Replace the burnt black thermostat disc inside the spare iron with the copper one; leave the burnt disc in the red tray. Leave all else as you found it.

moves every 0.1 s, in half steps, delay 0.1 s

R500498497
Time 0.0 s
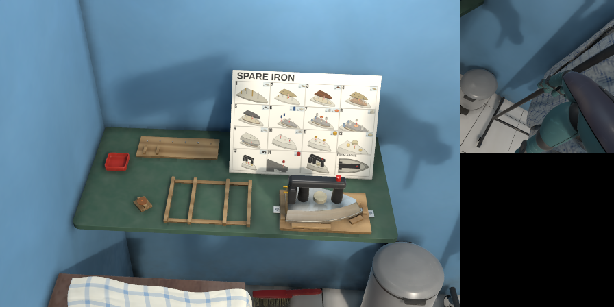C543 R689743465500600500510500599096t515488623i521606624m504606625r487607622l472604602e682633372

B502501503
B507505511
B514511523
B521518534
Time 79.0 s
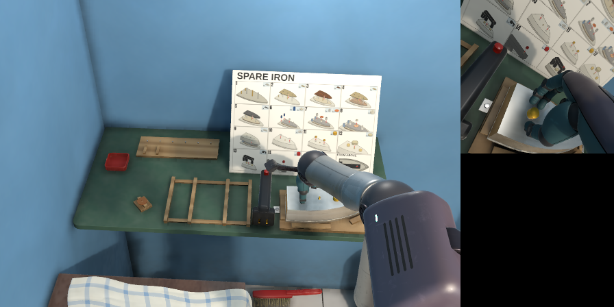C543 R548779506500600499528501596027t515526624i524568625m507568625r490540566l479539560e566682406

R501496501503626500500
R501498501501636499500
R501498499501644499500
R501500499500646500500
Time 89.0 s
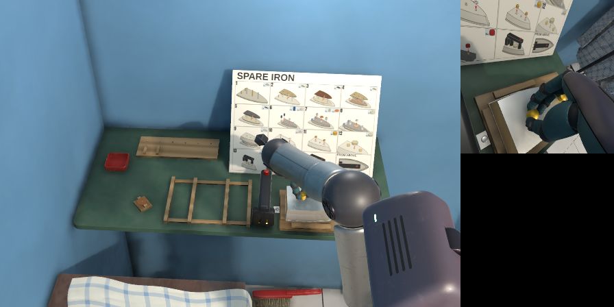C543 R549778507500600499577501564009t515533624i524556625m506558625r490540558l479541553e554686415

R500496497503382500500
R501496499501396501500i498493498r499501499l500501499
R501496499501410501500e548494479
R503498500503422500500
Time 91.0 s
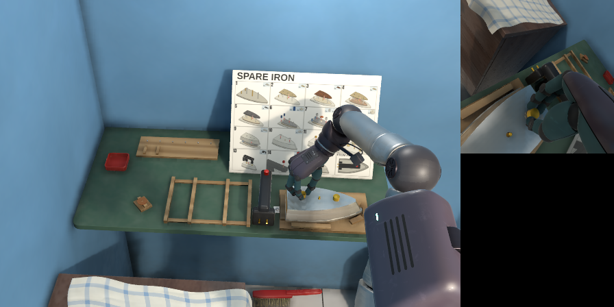C543 R548778507499600501417500444009t516534624i524557626m506559625r490544556l478542551e588696445

R501502499499370499500
R501500499497412497500
hold
Rt499513496
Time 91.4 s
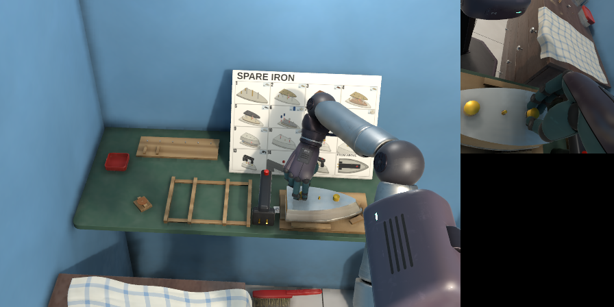C543 R549778507499600500460500408009t516534624i524557626m506559625r490544556l478542551e586702454

R501500499500494497500
hold
hold
hold
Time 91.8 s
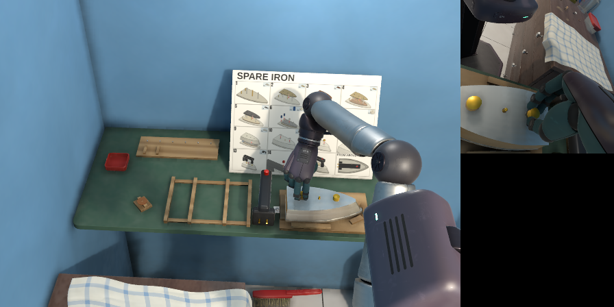C543 R549778507500600500462500407009t515534624i524557626m506559625r490544556l478542551e585703455

hold
R500496497
hold
R500494497
R500494497
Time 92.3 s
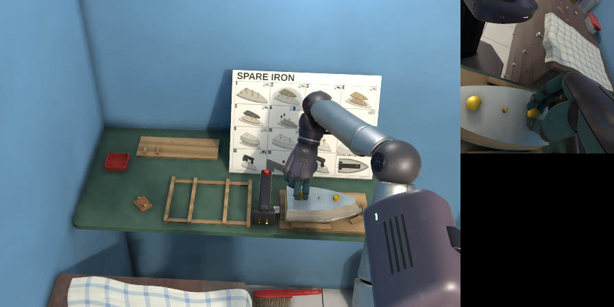C543 R549778507500600500462500407009t514534624i524556626m506559625r490544556l478542551e585703455

R501492499
R501490499
R501488499
hold
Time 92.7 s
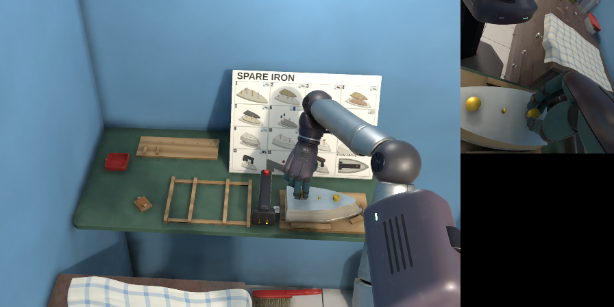C543 R549777507500600500463500407009t514534624i524556626m506559625r490544556l478542551e585702455

hold
hold
hold
R501480499500502500500
R503462500500508500500t502513496i498493497m500494498
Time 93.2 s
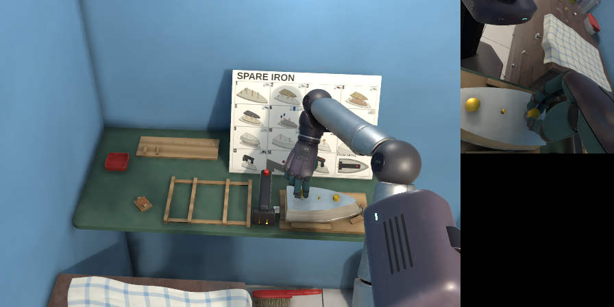C543 R549776507500600500462500407009t514534624i524556626m506559625r490544556l478542551e585702454

R506458503500526500500
R510468507500548500500
R516484512500570500500
R521498516500588500500
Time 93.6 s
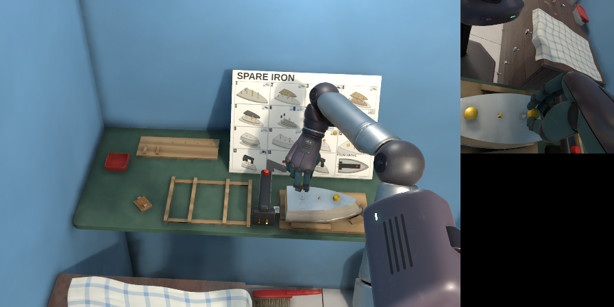C543 R549770508500600500448500415009t514534624i524556625m506559625r490544556l478542551e586700452

R524504519500598500500
R522508520501602501500
R522508520501604501500
R524510519501604501500
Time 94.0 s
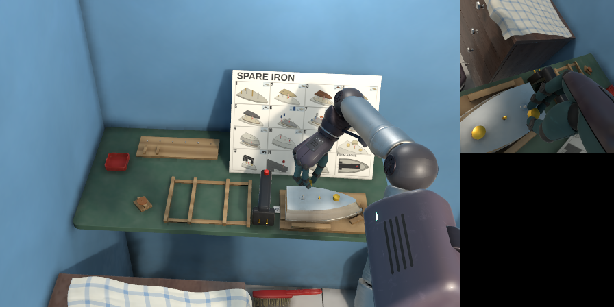C543 R553771511500600500412500453009t514534624i524556625m506559625r490544556l478542551e589696445

R524510519501604501500
R524510519500604500500
R524508519500604500500
R524508519501604499500
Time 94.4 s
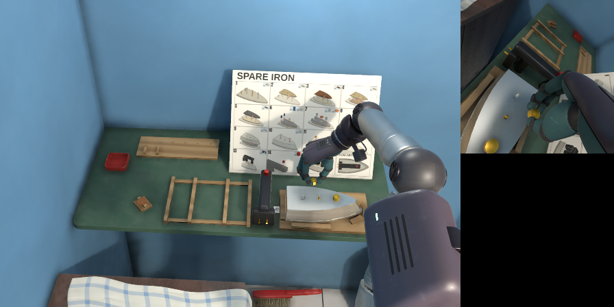C543 R557773515500600499402500518009t514534624i524556625m506559625r490544556l478542551e587689432

R524508519503602500500
R524508519503602500500
R522510517503602500500
R521508519503602500500
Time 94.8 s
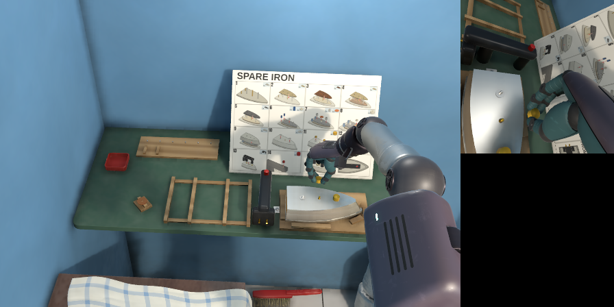C543 R560775518500600499423501563009t514534624i524556625m506559625r490544556l478542551e584686425

R521508519503600500500
R519506517503596500500
R517506517503590500500
R515506516501584501500
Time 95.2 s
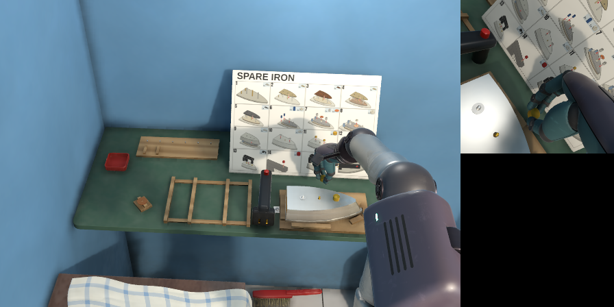C543 R564777521500600499468501595009t514534624i524556625m506559625r490544556l478542551e577684418

R514506518500580500500
R517508517500582500500
R518508519501586499500
R521508519501594499500
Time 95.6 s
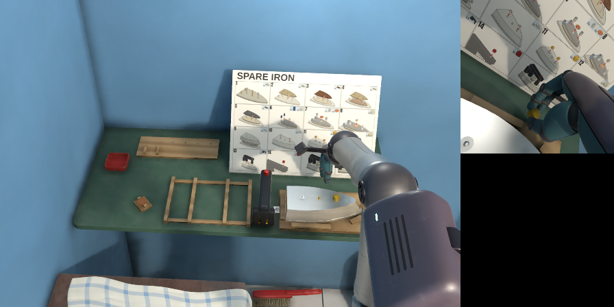C543 R566778523499600499514501599009t514534624i524556625m506559625r490544556l478542551e570684418

R521506521503600497500
R524508521501604499500
R524508521501604499500
R522514520501602499500
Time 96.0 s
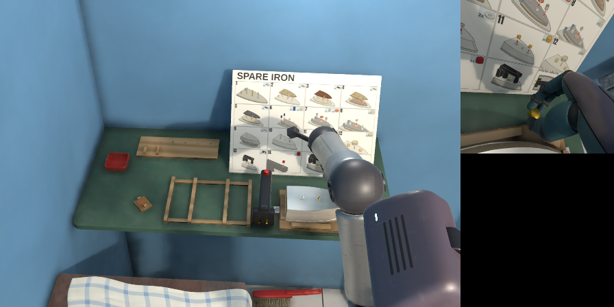C543 R570780527499600500564501577009t514534624i524556625m506559625r490544556l478542551e557687424

R521520519500596497500
R516536515500576497500
R513550509500552500500e464546559
R507558504500528500500e480534544
